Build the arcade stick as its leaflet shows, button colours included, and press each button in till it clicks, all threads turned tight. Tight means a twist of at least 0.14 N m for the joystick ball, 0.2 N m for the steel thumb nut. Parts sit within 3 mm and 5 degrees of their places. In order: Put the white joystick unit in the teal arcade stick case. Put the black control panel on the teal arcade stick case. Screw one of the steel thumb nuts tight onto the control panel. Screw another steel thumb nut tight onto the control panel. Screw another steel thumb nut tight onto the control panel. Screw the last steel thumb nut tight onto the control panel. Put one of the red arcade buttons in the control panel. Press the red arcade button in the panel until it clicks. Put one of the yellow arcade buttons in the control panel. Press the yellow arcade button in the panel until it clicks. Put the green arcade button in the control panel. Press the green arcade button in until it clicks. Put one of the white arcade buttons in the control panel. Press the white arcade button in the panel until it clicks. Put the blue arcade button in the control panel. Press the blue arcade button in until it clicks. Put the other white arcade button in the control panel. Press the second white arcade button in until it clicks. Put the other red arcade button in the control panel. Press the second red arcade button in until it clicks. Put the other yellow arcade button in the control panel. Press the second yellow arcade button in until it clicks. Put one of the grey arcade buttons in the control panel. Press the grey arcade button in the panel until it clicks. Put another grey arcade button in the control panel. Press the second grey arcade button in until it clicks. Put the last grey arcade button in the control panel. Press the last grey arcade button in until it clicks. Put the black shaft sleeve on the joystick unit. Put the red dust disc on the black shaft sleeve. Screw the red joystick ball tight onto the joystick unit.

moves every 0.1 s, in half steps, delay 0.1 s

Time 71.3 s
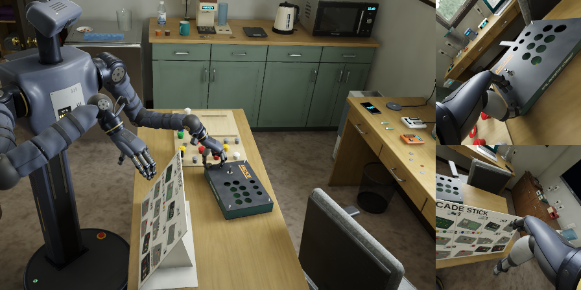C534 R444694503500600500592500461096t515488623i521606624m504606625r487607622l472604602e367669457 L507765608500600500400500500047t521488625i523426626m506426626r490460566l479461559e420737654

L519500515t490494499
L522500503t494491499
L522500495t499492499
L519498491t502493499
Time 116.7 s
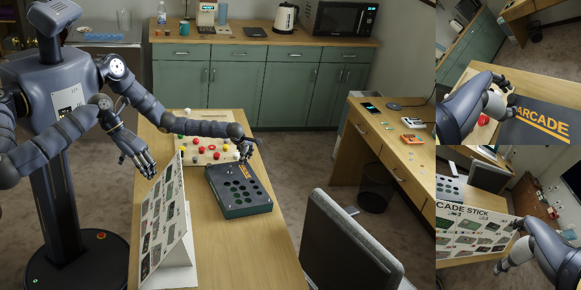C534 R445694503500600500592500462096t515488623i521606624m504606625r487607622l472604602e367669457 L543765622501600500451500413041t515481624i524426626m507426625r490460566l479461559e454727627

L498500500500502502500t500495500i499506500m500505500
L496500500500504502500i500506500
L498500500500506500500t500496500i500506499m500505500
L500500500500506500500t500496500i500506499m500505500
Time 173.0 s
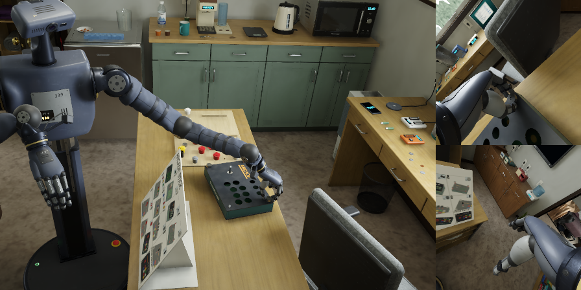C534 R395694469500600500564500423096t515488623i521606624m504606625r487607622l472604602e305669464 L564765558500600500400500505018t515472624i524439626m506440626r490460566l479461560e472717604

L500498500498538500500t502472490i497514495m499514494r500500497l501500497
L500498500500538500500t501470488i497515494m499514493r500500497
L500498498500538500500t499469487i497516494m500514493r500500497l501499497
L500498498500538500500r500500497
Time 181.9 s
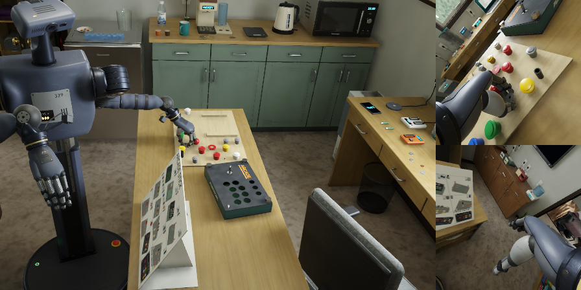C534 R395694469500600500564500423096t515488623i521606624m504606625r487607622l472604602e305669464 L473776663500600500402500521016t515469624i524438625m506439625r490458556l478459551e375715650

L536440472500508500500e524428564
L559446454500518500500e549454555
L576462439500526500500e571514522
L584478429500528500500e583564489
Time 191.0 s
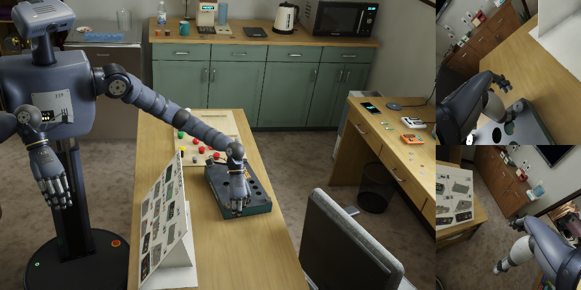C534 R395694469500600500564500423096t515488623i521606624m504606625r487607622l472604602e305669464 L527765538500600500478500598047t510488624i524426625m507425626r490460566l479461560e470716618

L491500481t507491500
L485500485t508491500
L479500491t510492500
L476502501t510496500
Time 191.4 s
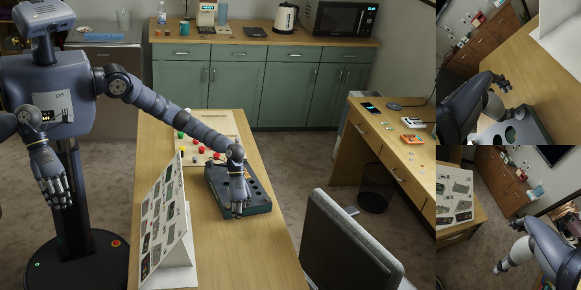C534 R395694469500600500564500423096t515488623i521606624m504606625r487607622l472604602e305669464 L527765535500600500478500598040t510480624i524426625m507425626r490460566l479461560e470716616

L479502511t509501500
R500498502 L485502517t506504501
L491502519t502506501
L497502522t499508501
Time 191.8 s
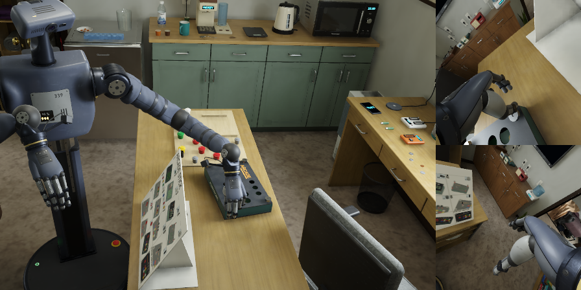C534 R395694469500600500564500423096t515488623i521606624m504606625r487607622l472604602e305669464 L523764535500600500478500598032t520473623i524426625m507425626r490460566l479461560e468717619

L501504522t497511502
L509502521t494513502
L517502519t491514502
L521504511t490513501
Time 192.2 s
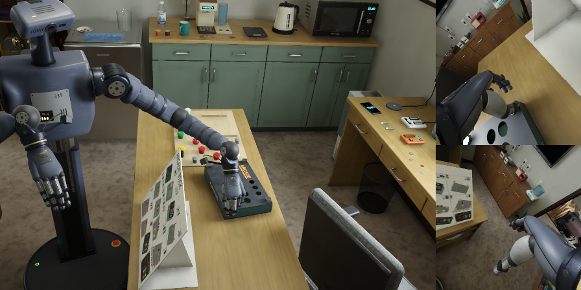C534 R394694469500600500564500423096t515488623i521606624m504606625r487607622l472604602e305669464 L522764539500600500478500598035t525475624i524426625m507425626r490460566l479461560e467717622

L524502503t489508500
L521500491t488501499
L515500485t492497499
L507498482t497494500
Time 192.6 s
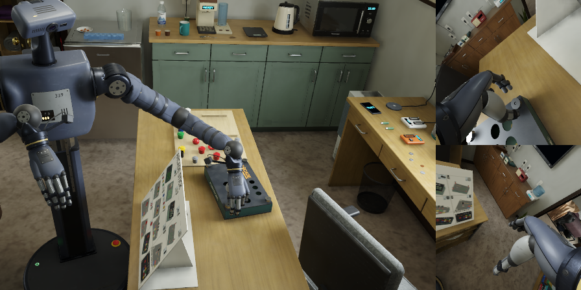C534 R395694469500600500564500423096t515488623i521606624m504606625r487607622l472604602e305669464 L526765540500600500478500597049t514489625i524426625m507425626r490460566l479461560e469716620

L501498480t502492500
L495500482t505493500
L491500481t507491500
L485500485t508491500
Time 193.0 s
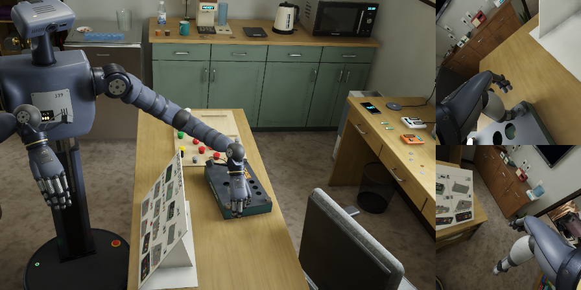C534 R395694469500600500564500423096t515488623i521606624m504606625r487607622l472604602e305669464 L528765536500600500478500598046t509486624i524426625m507425626r490460566l479461560e470716617

L478500493t509493500
L476500503t510497500
L479500509t509501500
L483502517t507504501
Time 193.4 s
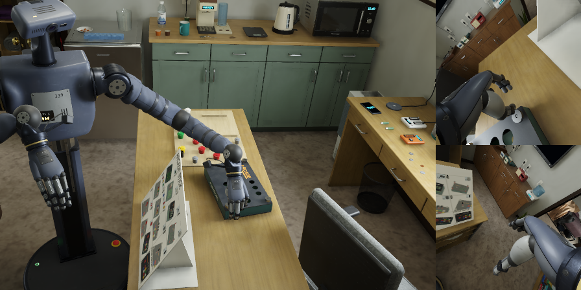C534 R395694469500600500564500423096t515488623i521606624m504606625r487607622l472604602e305669464 L525764534500600500478500598033t514474623i524426625m507425626r490460566l479461560e469717618

L489504521t504507501
L495504524t501510502
L501504524t497513502
L509504525t494514502
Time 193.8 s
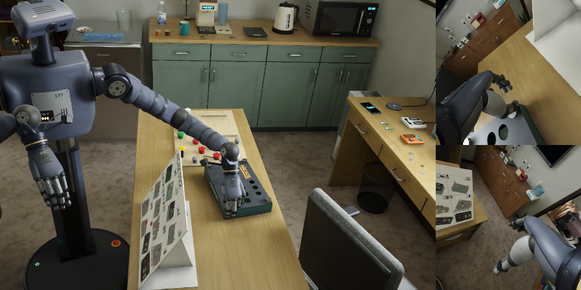C534 R395694469500600500564500423096t515488623i521606624m504606625r487607622l472604602e305669464 L522764537500600500478500598031t523472623i524426625m507425626r490460566l479461560e468717621

L515504521t492513501
Lt491510500
L508500504t490504500
Lt495498500
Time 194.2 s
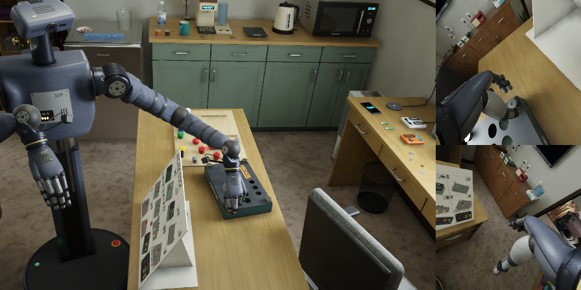C534 R395694469500600500564500423096t515488623i521606624m504606625r487607622l472604602e305669464 L524765541500600500478500597046t518486625i524426625m507425626r490460566l479461560e467716623

Lt499494500
hold
Lt502494500
L506500500t502494499
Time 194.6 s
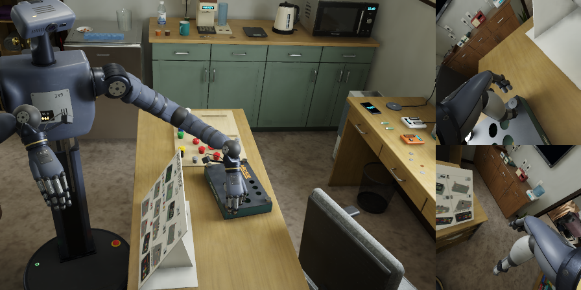C534 R395694469500600500564500423096t515488623i521606624m504606625r487607622l472604602e305669464 L524765541500600500478500598045t514485625i524426625m507425626r490460566l479461560e467716623

L514500499t502494499
L518500493t501494499
L521498485t499493499
L517498477t499492499
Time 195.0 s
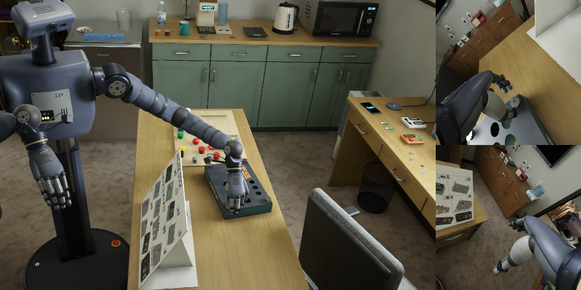C534 R395694469500600500564500423096t515488623i521606624m504606625r487607622l472604602e305669464 L526765541500600500478500598044t516484625i524426625m507425626r490460566l479461560e468716621

L510500473t500491499
L500500472
L492500473t502496500
L483500481t502499500
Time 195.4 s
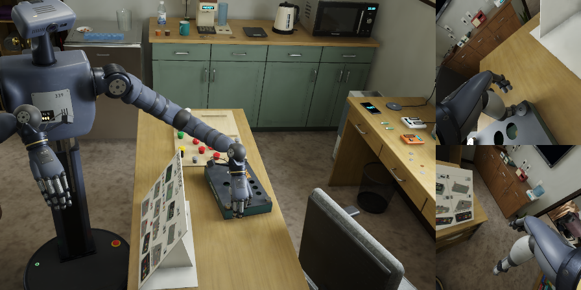C534 R395694469500600500564500423096t515488623i521606624m504606625r487607622l472604602e305669464 L529765536500600500478500598036t514477624i524426625m507425626r490460566l479461560e471716616

L479500491t500503501
L476500499t500505501
L478500507
R500500500 L479500515t500504500
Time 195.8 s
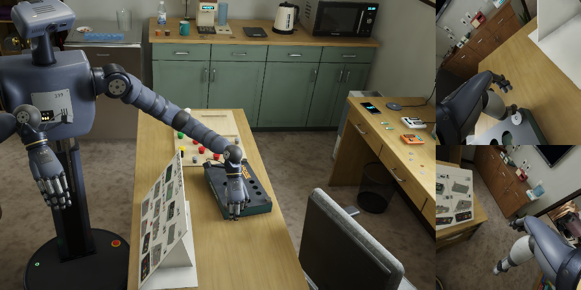C534 R395694469500600500564500423096t515488623i521606624m504606625r487607622l472604602e305669464 L524765533500600500478500598037t515477624i524426625m507425626r490460566l479461560e470717617

L483502523t500505500
L490502529t500507501
L500502532t499510501
L510502529t496511501
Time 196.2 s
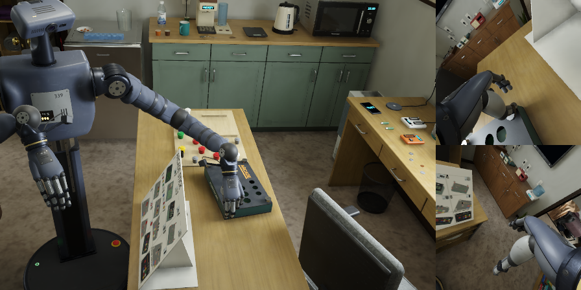C534 R395694469500600500564500423096t515488623i521606624m504606625r487607622l472604602e305669464 L521765537500600500478500598034t518474623i524426625m507425626r490460566l479461560e467717622

L521502523t494511501
L527502516t492508500
L528500504
L522498493t500497500
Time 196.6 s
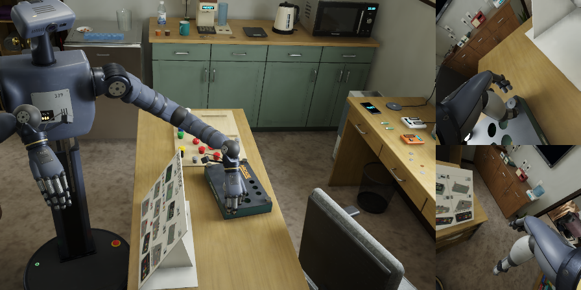C534 R395694469500600500564500423096t515488623i521606624m504606625r487607622l472604602e305669464 L524765542500600500478500597046t514486625i524426625m507425626r490460566l479461560e467716623

L519498485t502495500
L513500479t502494500
L510500475
L500500474t502496500
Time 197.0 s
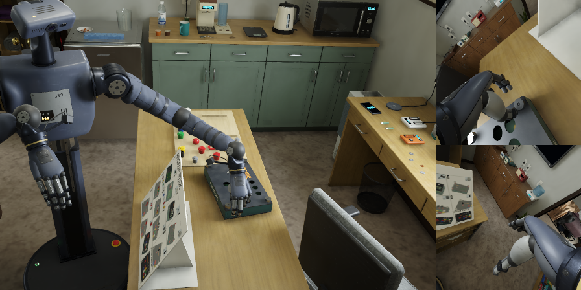C534 R395694469500600500564500423096t515488623i521606624m504606625r487607622l472604602e305669464 L528765539500600500478500598044t513484625i524426625m507425626r490460566l479461560e470715619

L489500475t502497500
L481498481t503497500
L477500489
L474502498t503500500
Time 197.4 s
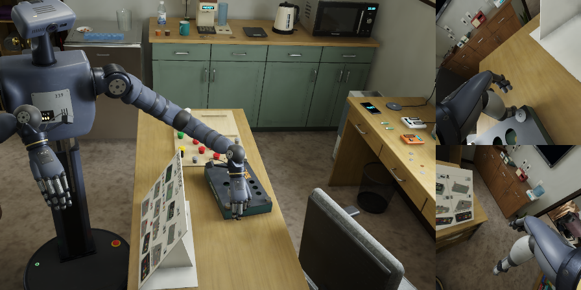C534 R395694469500600500564500423096t515488623i521606624m504606625r487607622l472604602e305669464 L527765534500600500478500598039t513479624i524426625m507425626r490460566l479461560e471716616

L476500507t502501500
L479500517t502503500
L485500523t501505500
L492500528
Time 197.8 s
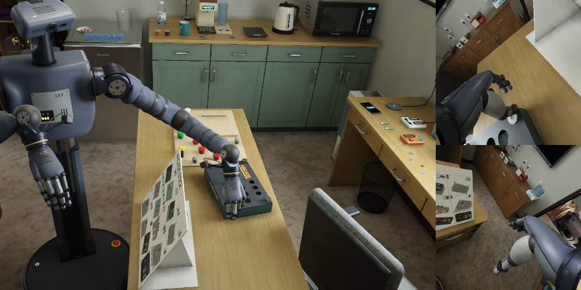C534 R395694469500600500564500423096t515488623i521606624m504606625r487607622l472604602e305669464 L522765535500600500478500598036t517476624i524426625m507425626r490460566l479461560e469717619

L502502530t498508501
L510500527t497507501
L519500521t495509501
L527502516500498500500t492509501
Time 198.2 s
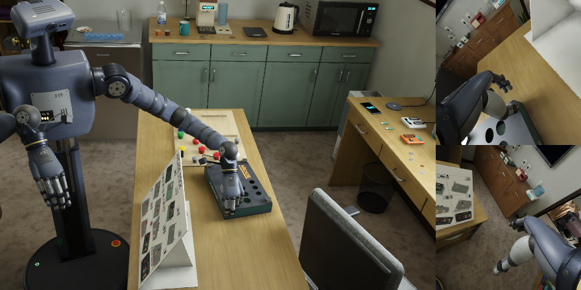C534 R395694469500600500564500423096t515488623i521606624m504606625r487607622l472604602e305669464 L521765540500600500478500598037t521477624i524426625m507425626r490460566l479461560e467716623

L530500506500492500500t493503500
L526498496500488500500t497499500
L523498487500486498500t501496500
L517498481500486498500
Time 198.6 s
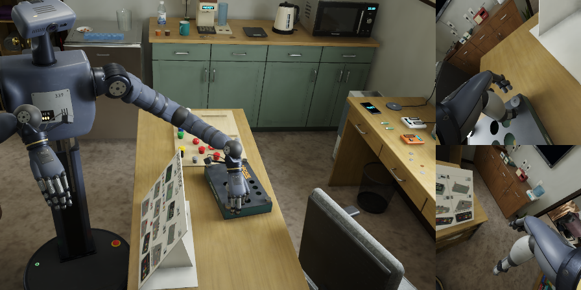C534 R395694469500600500564500423096t515488623i521606624m504606625r487607622l472604602e305669464 L527765542499600500473500596045t513485625i524426625m507425626r490460566l479461560e468716622

L511500477500486500500t502497500
L505500476500488500500t502497500
L497500476500488500500t502497500
L491500479500486500500t502497500
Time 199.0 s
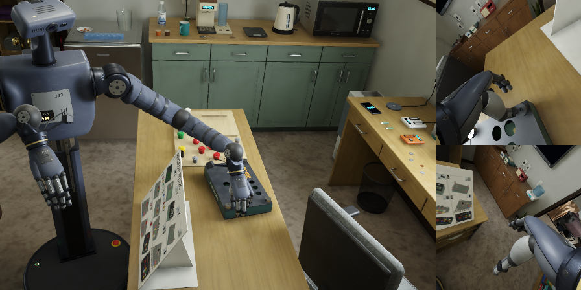C534 R395694469500600500564500423096t515488623i521606624m504606625r487607622l472604602e305669464 L530765537500600500464500593042t513482625i524426625m507425626r490460566l479461560e469716618

L483500485500486500500t504498500
L480500495500486498500
L480500505500486500500
L481500511500486500500t501502500
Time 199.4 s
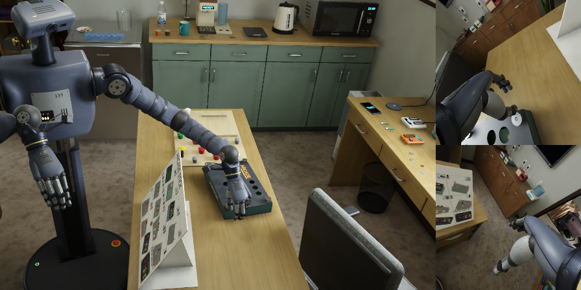C534 R395694469500600500564500423096t515488623i521606624m504606625r487607622l472604602e305669464 L527765534500600500455500589038t516478624i524426625m507425626r490460566l479461560e468718618

L483502517500486500500t500503500
L482502525500486500500t500506500
L486498531500488500500t498507500
L494498536500488500500t497508501
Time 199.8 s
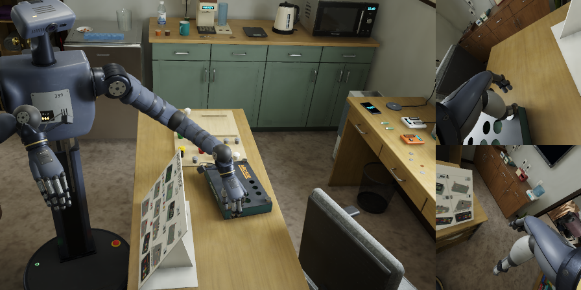C534 R395694469500600500564500423096t515488623i521606624m504606625r487607622l472604602e305669464 L523765537500600500445500584035t519476624i524426625m507425626r490460566l479461560e464720622

L504498538500486500500t496506501
L508500533500490500500
L505500516500496500500t499498500
hold
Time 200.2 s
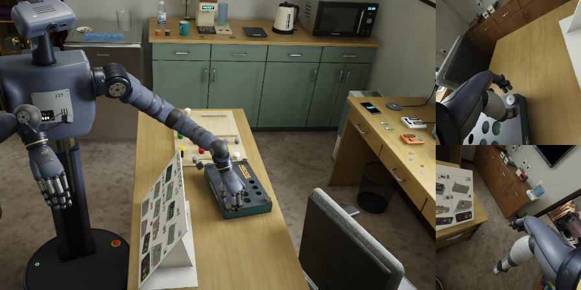C534 R395694469500600500564500423096t515488623i521606624m504606625r487607622l472604602e305669464 L523765544500600500438500579044t515484625i524426625m507425626r490460566l479461560e461720627

hold
Lt500498500
Lt500494500i500505500m500506500
L498500500500502500500
